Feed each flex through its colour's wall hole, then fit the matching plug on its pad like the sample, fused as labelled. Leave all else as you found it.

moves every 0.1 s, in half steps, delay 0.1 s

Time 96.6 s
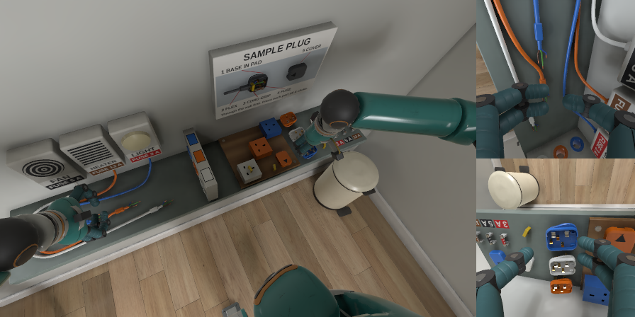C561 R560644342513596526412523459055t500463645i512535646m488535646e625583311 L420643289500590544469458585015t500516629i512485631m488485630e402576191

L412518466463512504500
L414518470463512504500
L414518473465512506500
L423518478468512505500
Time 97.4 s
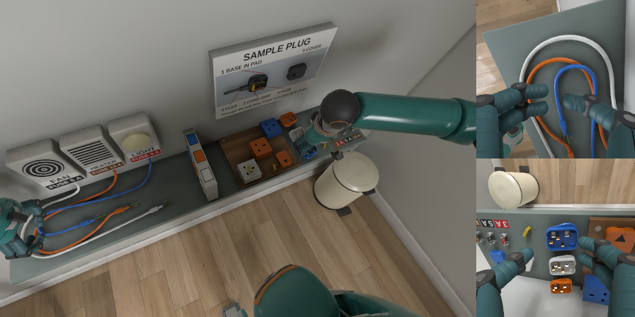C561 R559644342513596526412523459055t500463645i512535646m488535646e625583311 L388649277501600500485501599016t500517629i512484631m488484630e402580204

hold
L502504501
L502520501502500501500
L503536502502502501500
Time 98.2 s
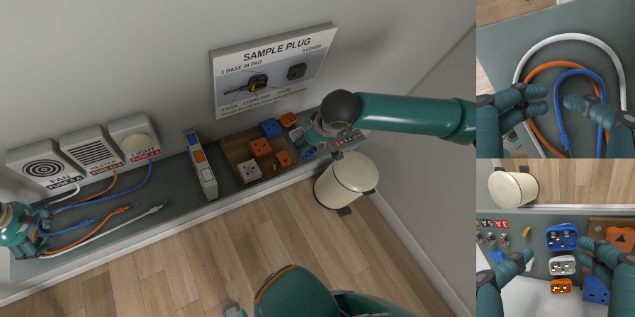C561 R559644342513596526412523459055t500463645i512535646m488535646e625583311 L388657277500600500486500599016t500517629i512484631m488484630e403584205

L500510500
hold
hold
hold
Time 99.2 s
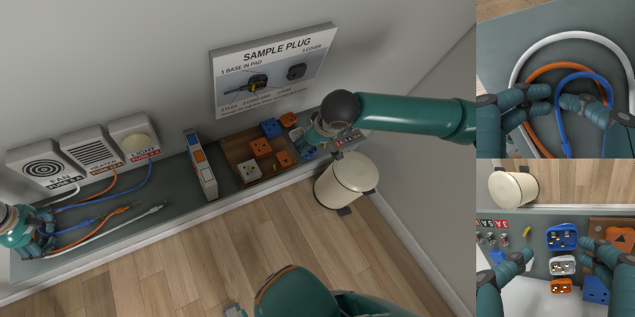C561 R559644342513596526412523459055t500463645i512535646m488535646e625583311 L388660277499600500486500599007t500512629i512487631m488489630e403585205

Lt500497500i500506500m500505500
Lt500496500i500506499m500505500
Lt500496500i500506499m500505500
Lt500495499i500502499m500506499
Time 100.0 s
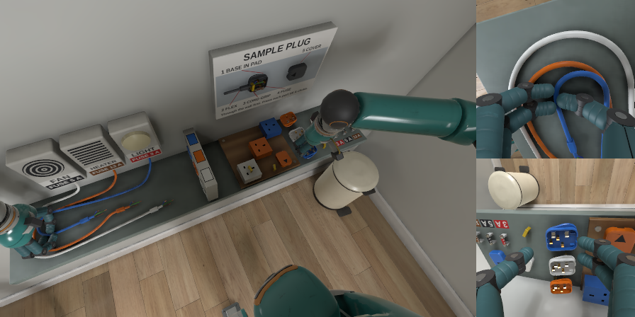C561 R560644342513596526412523459055t500463645i512535646m488535646e625583311 L388659277499600500486500599000t500509630i512490631m488494632e403585205

Li500507497
Li500506497
L499496502t500494496
L499486502
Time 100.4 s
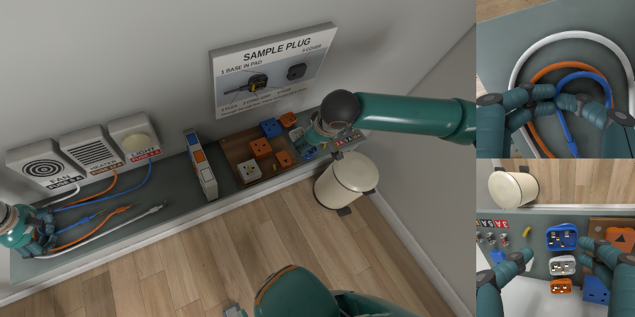C561 R559644342513596526412523459055t500463645i512535646m488535646e625583311 L388659277499600500486500599000t500509630i512492631m488494631e403585205

L499472502
L500460500
L502452501
L502448501
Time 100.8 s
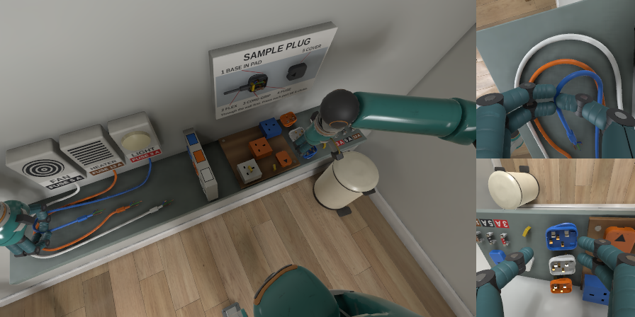C561 R559644342513596526412523459055t500463645i512535646m488535646e625583311 L388651278499600500486500599000t500509630i512492630m488494631e402581204

L500444500499500502500e498468496
L500448500
L500468500
hold
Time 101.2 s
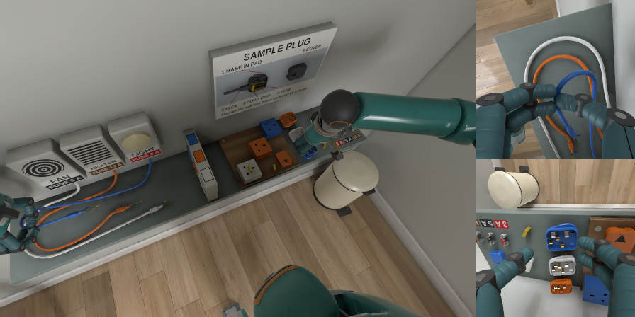C561 R560644342513596526412523459055t500463645i512535646m488535646e625584312 L388642277499600500486500599000t500509630i512492630m488494631e402577203

hold
hold
L500500500
hold
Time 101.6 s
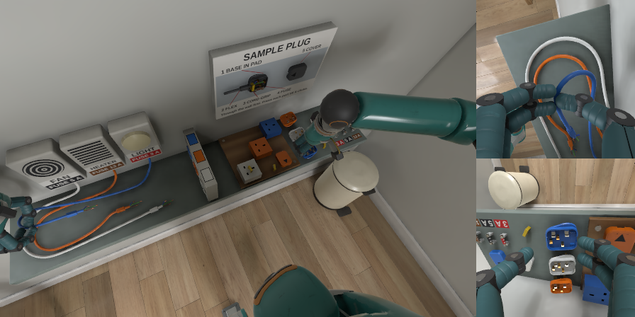C561 R559644342513596526412523459055t500463645i512535646m488535646e625583312 L388641277499600500486500599000t500509630i512492630m488494631e402576203

L515502507507498498500
L542506521518496496500
L562508531529492495500
L571506536532490495500
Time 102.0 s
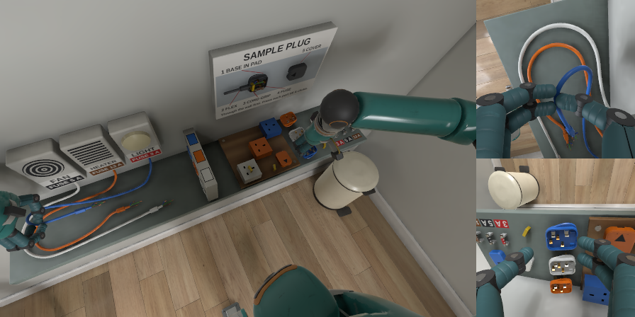C561 R559644342513596526412523459055t500463645i512535646m488535646e625584312 L396642282500599512482488598000t500509630i512492630m488494631e402576200

L570508537531490494500
L569508542532492492500
L569510542533492493500
L571510543533490493500
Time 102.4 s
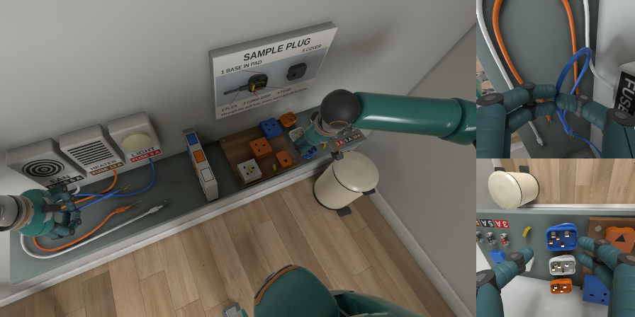C561 R559644342513596526412523459055t500463645i512535646m488535646e625584312 L409644290503595532476470592000t500509630i512492630m488494631e401577197

L569508544531490494500
L568508543531492494500
L566512542532492495500
L565516541533492493500
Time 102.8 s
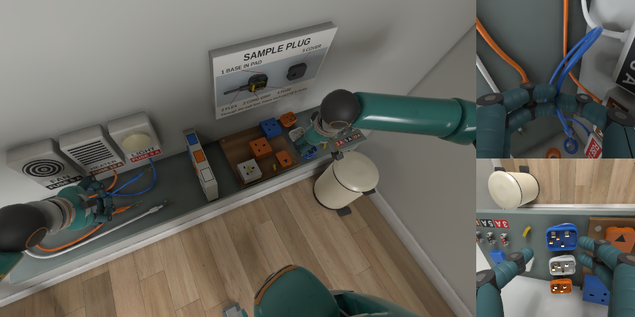C561 R559644342513596526412523459055t500463645i512535646m488535646e625584312 L424645300503584553468450581000t500509630i512493630m488494631e402582197

L562520541532492492500e509554512
L552522541531492494500
L540520539527492495500
L527518534518494496500
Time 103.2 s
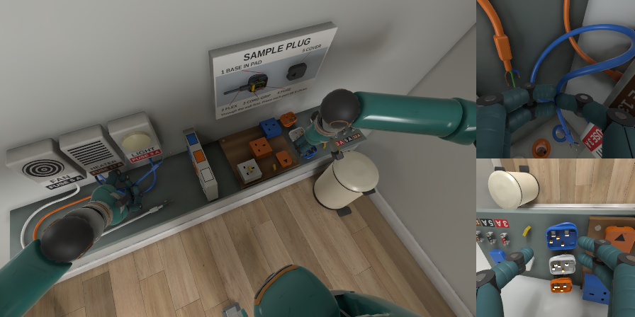C561 R559644342513596526412523459055t500463645i512535646m488535646e625583311 L436649309503570572461435565000t500509630i512493630m488494631e403593199

L513508526512496497500
hold
hold
hold
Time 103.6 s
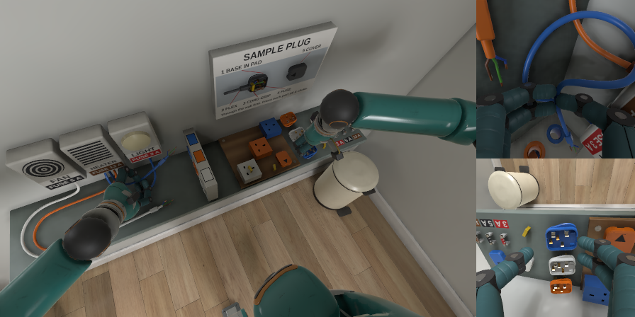C561 R559644342513596526412523459055t500463645i512535646m488535646e625583311 L438651313502564577458431559000t500509630i512493630m488494631e406602201

hold
hold
L500502500497500510500
L499502502495498519500
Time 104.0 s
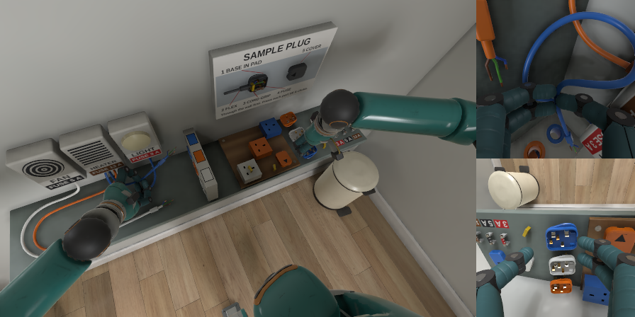C561 R559644342513596526412523459055t500463645i512535646m488535646e625583311 L438651313501565576458431559000t500509630i512493630m488494631e406602201

L500500503495498522500
L499500502493498522500
L499502502493500522500e503498525
L500500503494500521500
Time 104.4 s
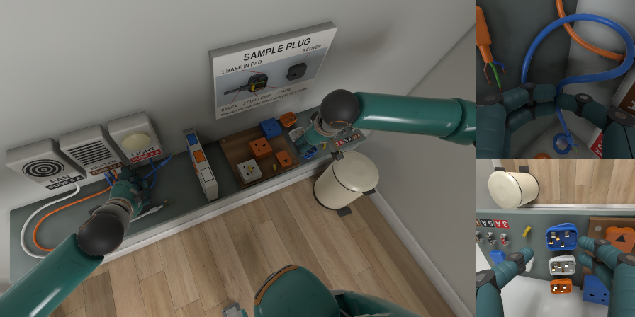C561 R559644342513596526412523459055t500463645i512535646m488535646e625583311 L438651314489567573469428562000t500509630i512493630m488494631e407604204

L499502502494498521500
L499500502493498522500
L499502502493498522500
L499500502494498521500
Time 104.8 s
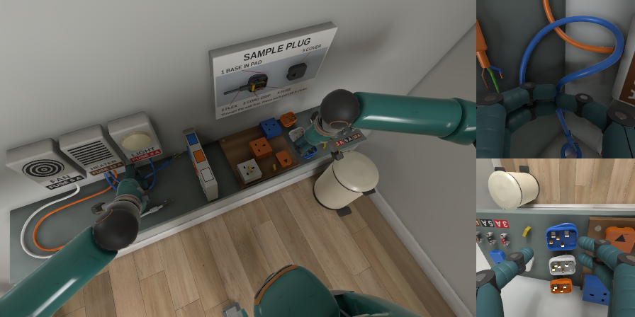C561 R559644342513596526412523459055t500463645i512535646m488535646e625583311 L437651314478568570481427565000t500509630i512493630m488494631e408604210

L500502500497500513500
hold
hold
L500500500
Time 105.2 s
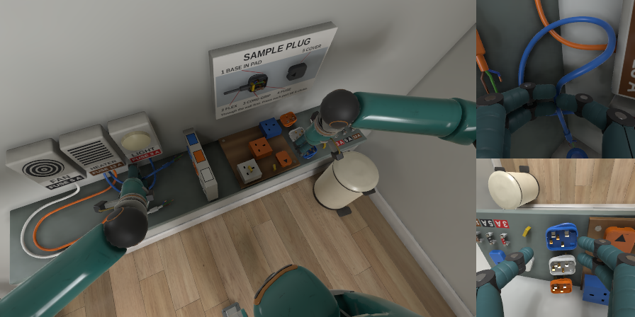C561 R559644342513596526412523459055t500463645i512535646m488535646e625583311 L437651314472567568486427567000t500509630i512493630m488494631e409605213

hold
L500500503502504494500
L503502502506506487500
L509502505504504488500
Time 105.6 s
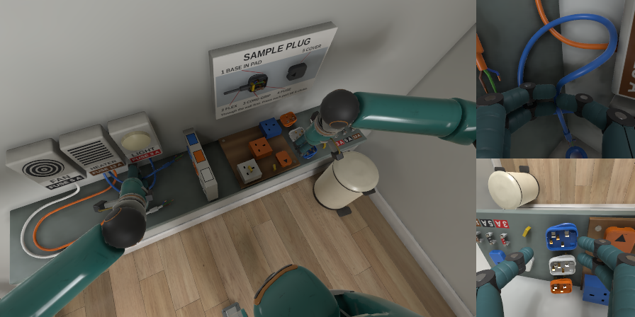C561 R559644342513596526412523459055t500463645i512535646m488535646e625583311 L438652314477567570484426566000t500509630i512493630m488494631e409605211

L517500508502502494500
L523500510
L524500511502500501500e508506522
L529498515503498502500
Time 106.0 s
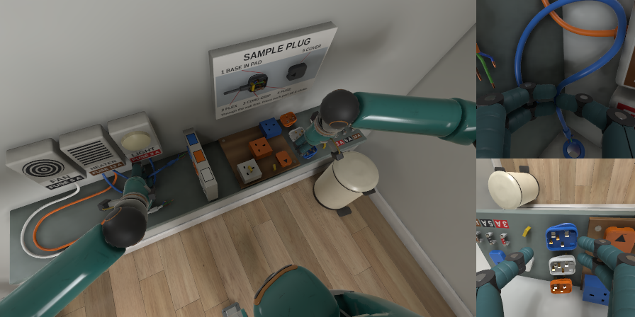C561 R559644342513596526412523459055t500463645i512535646m488535646e625583311 L441652316479567571483426565000t500509630i512493630m488494631e409606212

L530496516502498504500
L527498514505500507500e511496531
L523498513507502508500e499458540
L514500508505502507500e491410554
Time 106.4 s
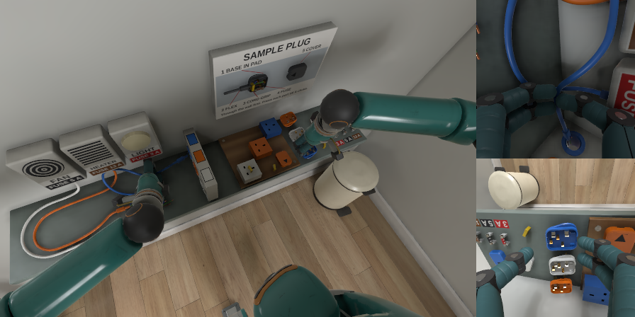C561 R559644342513596526412523459055t500463645i512535646m488535646e625583311 L448651319475563574486423562000t500509630i512493630m488494631e412604221

L502502501500500503500e491412544
Le496452518
L497502498
L498500499500500500500
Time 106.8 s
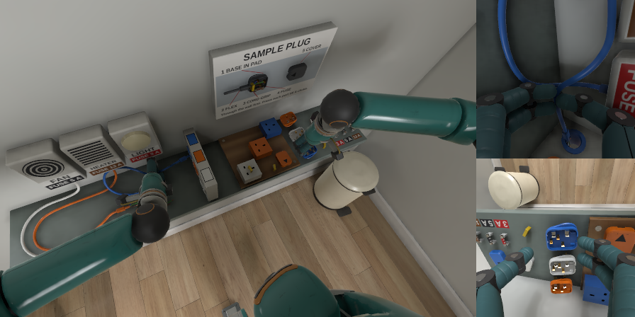C561 R559644342513596526412523459055t500463645i512535646m488535646e625583311 L448651320474562574488422561000t500509630i512493630m488494631e411593227

L498502499
hold
hold
L502500501499498494500
L504502501501498486500
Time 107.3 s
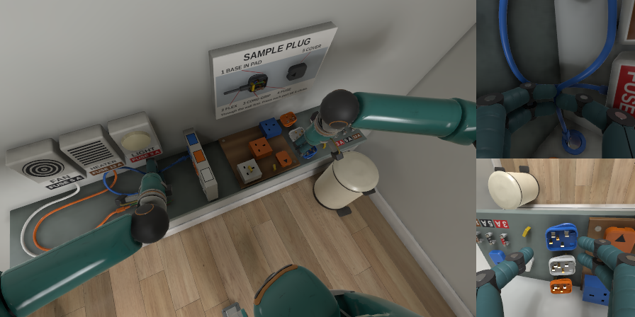C561 R559644342513596526412523459055t500463645i512535646m488535646e625583311 L448651319474562574487422561000t500509630i512493630m488494631e410593226

L509502502500496480500
L512502504499496482500
L519502508500496490500
L527500511501496498500
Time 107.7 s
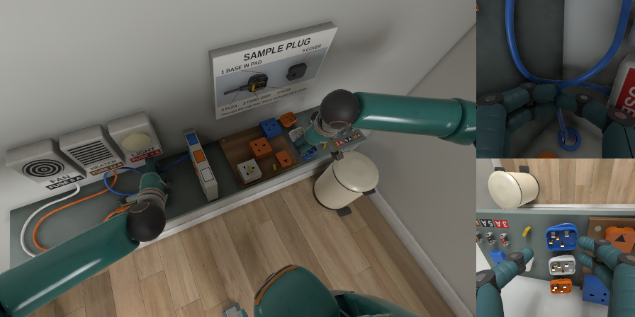C561 R559644342513596526412523459055t500463645i512535646m488535646e625583311 L449651320480565573477424561000t500509630i512493630m488494631e410593225

L527494514499494507500
L526490518496494515500e528500552
L524490521495498516500
L521490525497506513500
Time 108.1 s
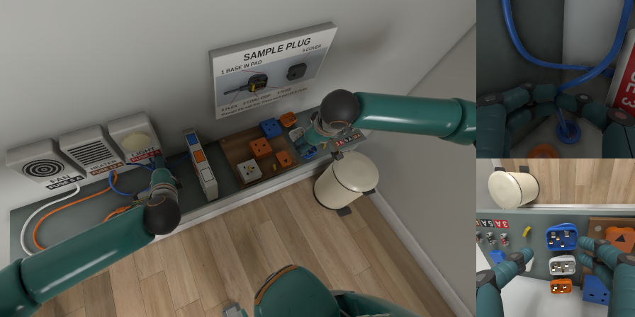C561 R559644342513596526412523459055t500463645i512535646m488535646e625583311 L455650323474564572478424560000t500509630i512493630m488494631e414595233

L516494525498514509500
L512496527498522503500
L511500524497522500500
L512500520498518499500
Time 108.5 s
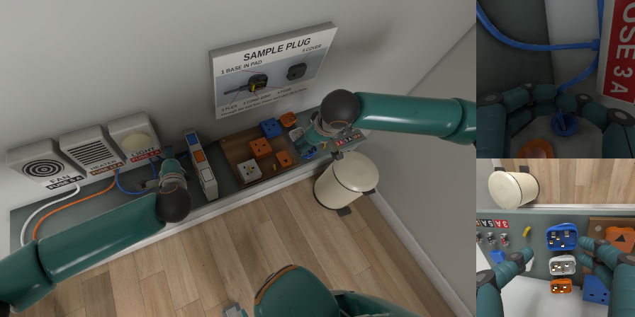C561 R559644342513596526412523459055t500463645i512535646m488535646e625583311 L459649328476564573489424564000t500509630i512493630m488494631e417594238

L518500516500514497500
L519500515502512497500
L514502508501508498500
L505502504
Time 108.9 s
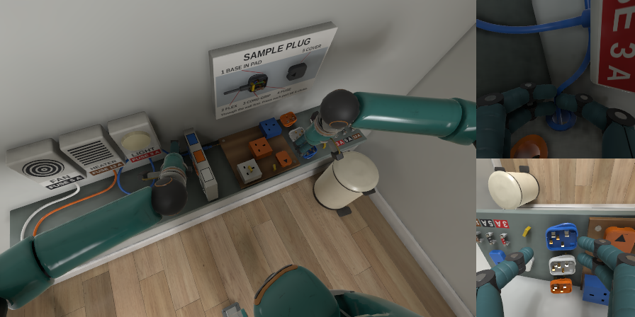C561 R559644342513596526412523459055t500463645i512535646m488535646e625583311 L463649333486564575496424565000t500509630i512493630m488493631e417593239

hold
hold
hold
hold
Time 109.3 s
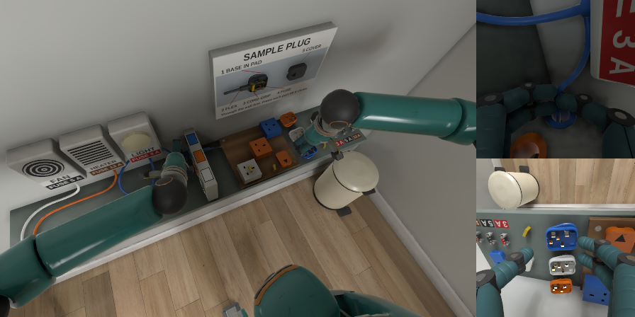C561 R559644342513596526412523459055t500463645i512535646m488535646e625583311 L463649333487565575496424565000t500509630i512493630m488493631e417593239

hold
hold
hold
hold
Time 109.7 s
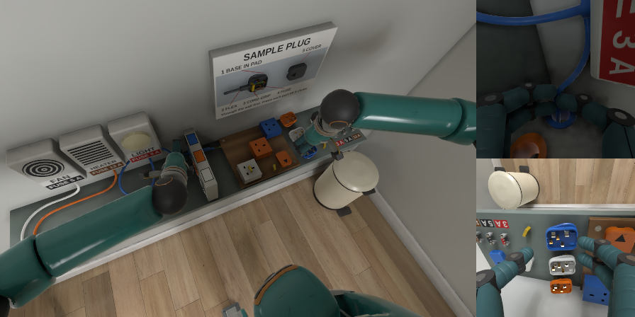C561 R559644342513596526412523459055t500463645i512535646m488535646e625583311 L463649333486565575496424565000t500509630i512493630m488493631e417593239

hold
hold
hold
hold
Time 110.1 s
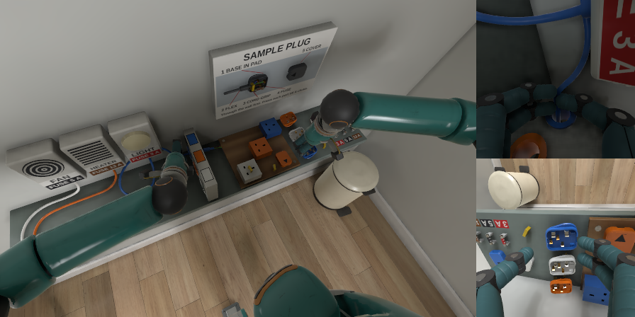C561 R559644342513596526412523459055t500463645i512535646m488535646e625583311 L463649333486565575496424565000t500509630i512493630m488493631e417593239

hold
hold
hold
hold
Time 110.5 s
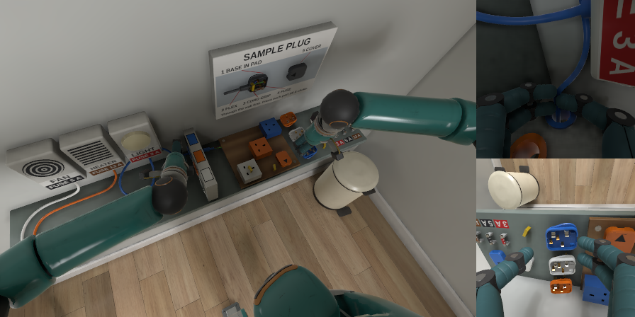C561 R559644342513596526412523459055t500463645i512535646m488535646e625583311 L463649333486565575496424565000t500509630i512493630m488493631e417593239

hold
hold
hold
R500516500
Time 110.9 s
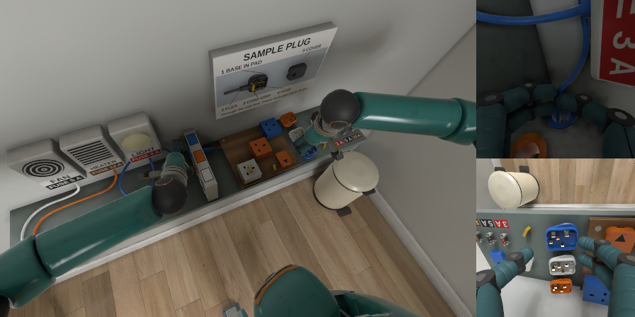C561 R559644342513596526412523459055t500463645i512535646m488535646e625583311 L463649333486565575496424565000t500509630i512493630m488493631e417593239

R499532502501498498500
R499536502
R499528502
R500522500
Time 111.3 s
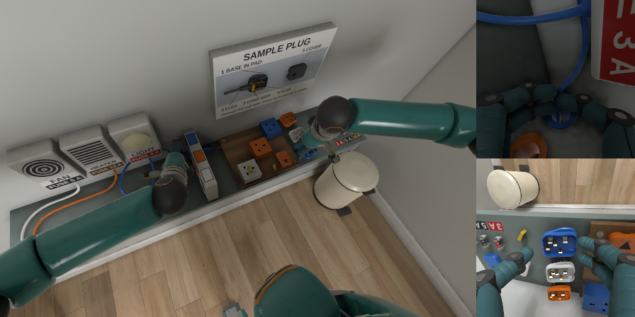C561 R559650342514595527412524458055t500463645i512535646m488535646e624587311 L463649333486565575496424565000t500509630i512493630m488493631e417593239

R500518500
hold
hold
Rt500504500i500497501m500496501
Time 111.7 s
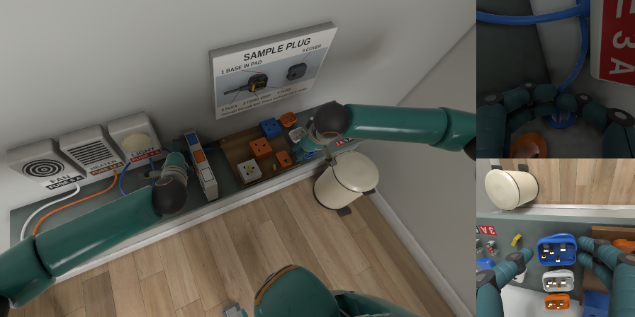C561 R559653342514595527412524458055t500463645i512535646m488535646e624588311 L463649333486565575496424565000t500509630i512493630m488493631e417593239

Rt500505500i500496501
Rt500505500i500496500m500495500
Rt500505500i500495500m500495500
Rt500502500i500495500m500494500
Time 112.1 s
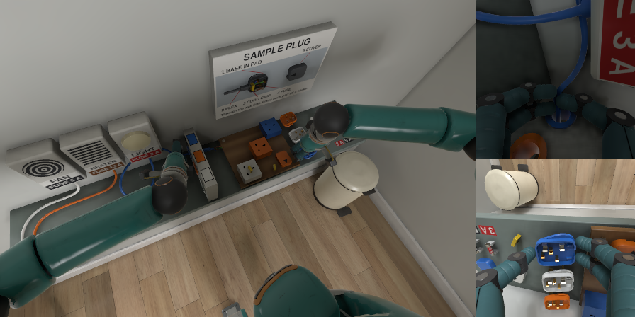C561 R559653342513595527412524458048t500467646i512532647m488532647e624588311 L463649333486565575496424565000t500509630i512493630m488493631e417593239

Rt500505499i500496499m500496499
Rt500516496i500489498m500489498
Rt500526491i500482495m500483495
Rt500528490i500480494m500480494
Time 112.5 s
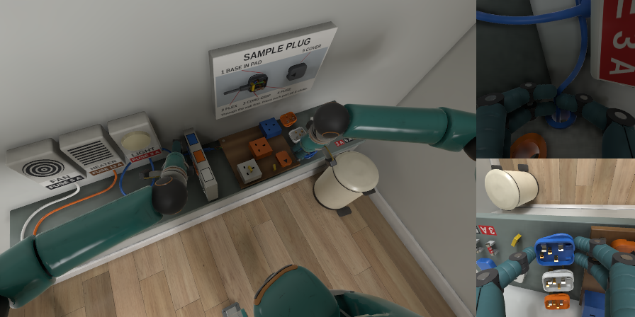C561 R559653342514595527412524458045t500468645i512530647m488530647e624588311 L463649333486565575496424565000t500509630i512493630m488493631e417593239

R500496500t500528490i500478494m500478494
R500490500
R500482500
R500476500
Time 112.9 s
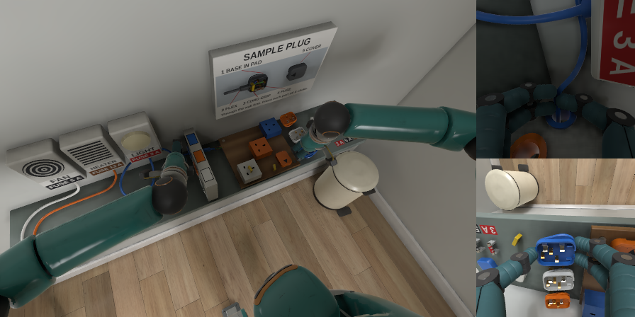C561 R559651342513595527412524458042t500470645i512530646m488530647e625587311 L463649333486565575496424565000t500509630i512493630m488493631e417593239

R500472500
R500472500
R500482500
hold
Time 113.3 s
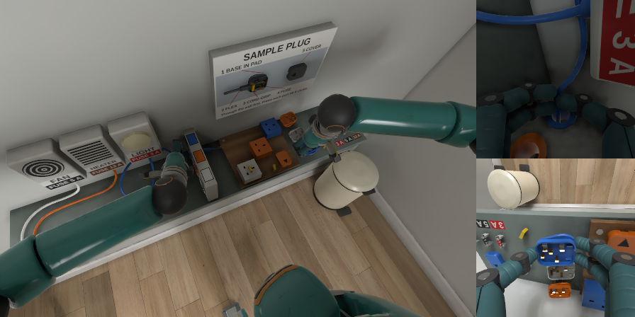C561 R559646342513595527412524458042t500470645i512530646m488529647e625584311 L463649333486565575496424565000t500509630i512493630m488493631e417593239

hold
hold
R474490517498500506500
R446480536494500511500
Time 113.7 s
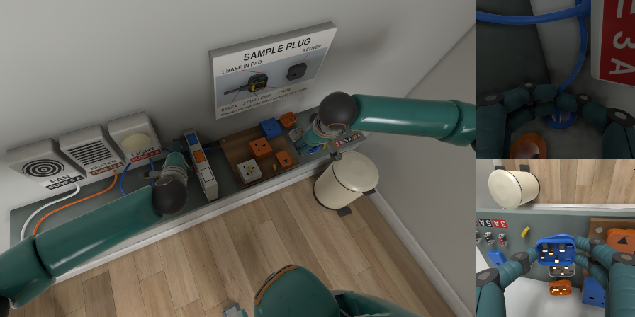C561 R559645343513595527412524458042t500470645i512530646m488529647e624584312 L463649333486565575496424565000t500509630i512493630m488493631e417593239

R429476548493500515500
R425480550492498517500
R424484552492498517500
R426492551492498517500
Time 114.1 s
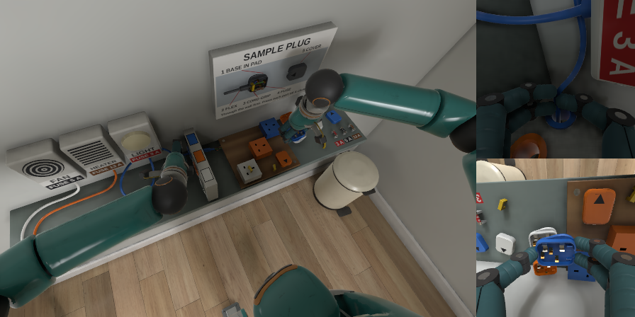C561 R545641351504597522411513457042t500470645i512530646m488529647e615585315 L463649333486565575496424565000t500509630i512493630m488493631e417593239

R435502543494500513500
R451508533497500510500
R474506517
R492502507500500503500
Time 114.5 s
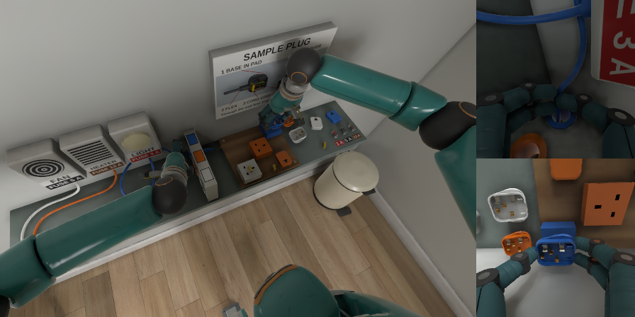C561 R531641361494598517410502456042t500470645i512530646m488529647e602587317 L463649333486565575496424565000t500509630i512493630m488493631e417593239

hold
hold
hold
hold
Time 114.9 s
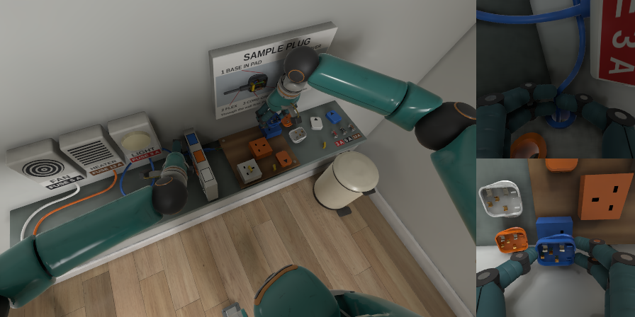C561 R530641361493598517410501456042t500470645i512530646m488529647e601587317 L463649333486565575496424565000t500509630i512493630m488493631e417593239

R500506500
R500512500500498500500
R500514500
R500514500
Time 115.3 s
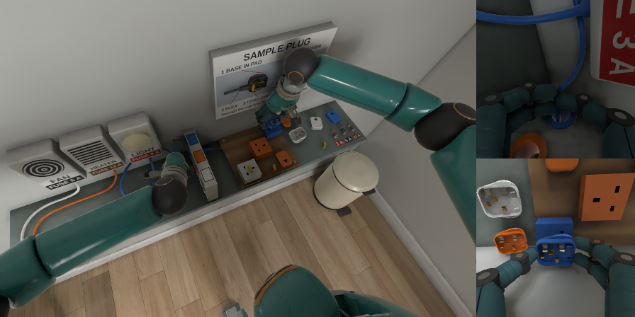C561 R530642361493598517410501455042t500470645i512530646m488529647e601587317 L463649333486565575496424565000t500509630i512493630m488493631e417593239

R500514500
R500514500
R500514500
R500514500
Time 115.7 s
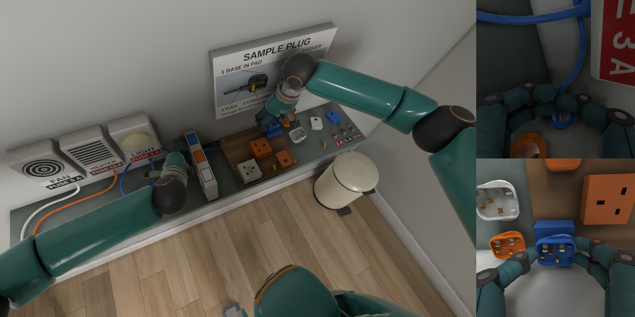C561 R530645361493598517411501455042t500470645i512530646m488529647e601589317 L463649333486565575496424565000t500509630i512493630m488493631e417593239

R500516500
R500516500
hold
R502506501
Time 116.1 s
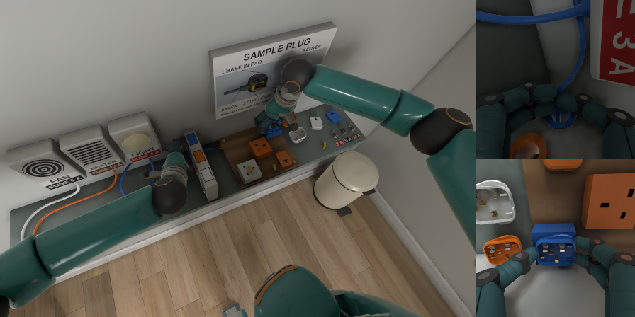C561 R530648361493598517411501455042t500470645i512530646m488529647e601591317 L463649333486565575496424565000t500509630i512493630m488493631e417593239

hold
hold
Rt500520494i500483496m500483496 L502500504501508498500
R502504501t500507499i500494499m500494499 L502498507503516500500
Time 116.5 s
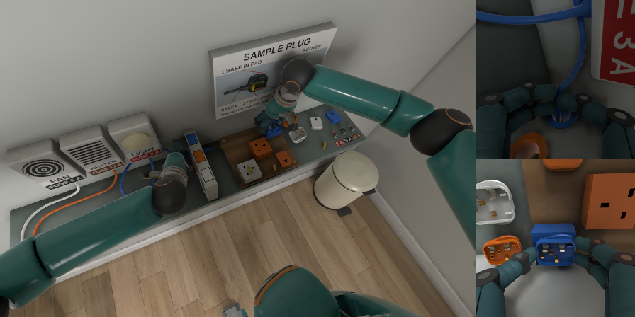C561 R530648361492598517411501455042t500470645i512530646m488529647e601591317 L463649333486565575496424565000t500509630i512493630m488493631e418593239

R502494501t500499500i500501500m500501500 L499498507503520500500
R502482501t500498500i500502500m500502500 L499498507503520500500
R502472501t500497500i500503500m500503500e502478504 L499496507503520500500e491482493
R500470500t500497500i500504500m500504500 L502496507503518500500
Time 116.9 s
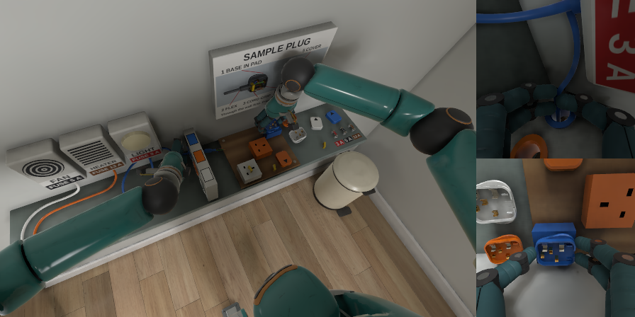C561 R530647362493598517411501455047t500468645i512532647m488531647e601590317 L463649334497563577504423564000t500509630i512493630m488493631e415592236

R500480500t500496500i500504500m500504500 L500498503502512501500
hold
hold
hold
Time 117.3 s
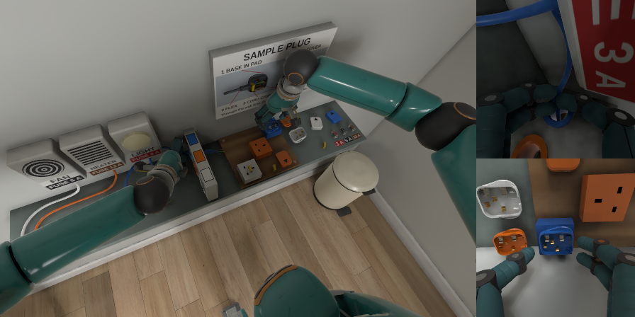C561 R530643362493598517411501455055t500464645i512536647m488535647e601587317 L464648335503563578511422562000t500509630i512493630m488493631e414589235

hold
hold
hold
L500502500498496493500i500503499
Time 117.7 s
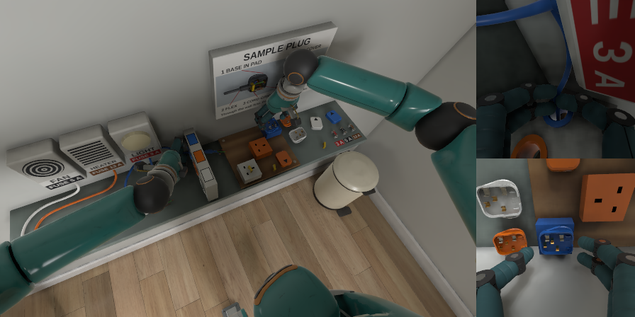C561 R530643362493598517411501455055t500463645i512536646m488536647e601587317 L464648335503563578511422562000t500509630i512493630m488493631e414589235

L500502500497492485500t500495497m500505497
L500502497494490482500t500496498i500502500m500504498
L500504497494490482500
L498502499495492483500
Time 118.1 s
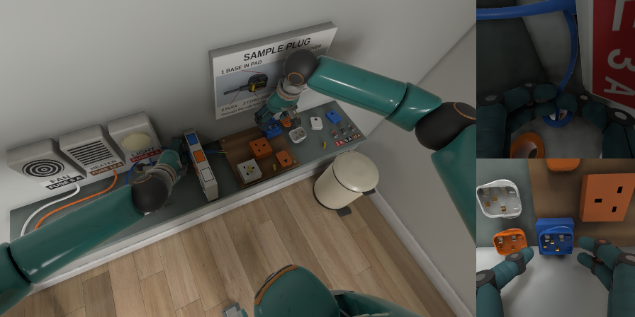C561 R530643362493598517411501455055t500463645i512536646m488536647e601587317 L464649335505564576501423564000t500509630i512493630m488493631e414590235

L498504499495492483500t500497498i500501499
L500502497495490483500
L500502497494490482500
L498502499495490483500m500503498
